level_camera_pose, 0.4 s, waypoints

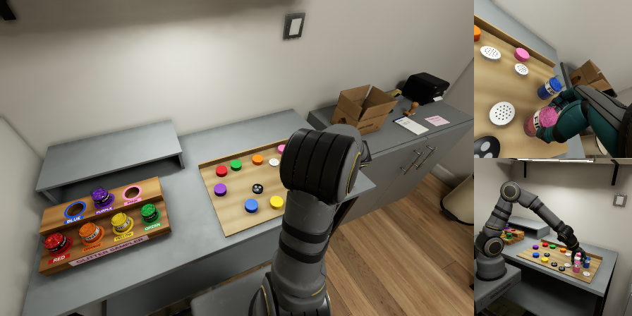R 311 566 497, 0 100 0, 26 0 97, 37, tips 13 13 105, 18 63 105, 3 63 105. Base. Camera 1485, 0 71 70, 100 0 0
R578642374500600500526500597037t500500500i500500500m500500500 B500500500

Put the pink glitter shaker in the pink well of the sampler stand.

R563634372500600500514500599021t501516497i500490498m500495498
